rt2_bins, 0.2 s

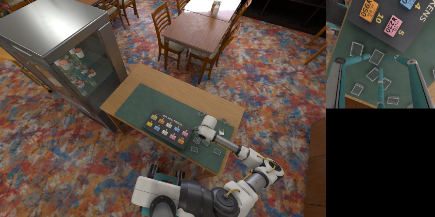R 434 -184 46, 0 0 -100, 96 -29 0, 48, tips 0 -43 200, 21 12 200, -21 13 199. Base. Camera 48 7 1128, 47 11 -88, 23 -97 0

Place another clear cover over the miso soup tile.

0 127 129 119 128 128 128 185 128 128 128 128 128 128 128 128 128 128 128 128
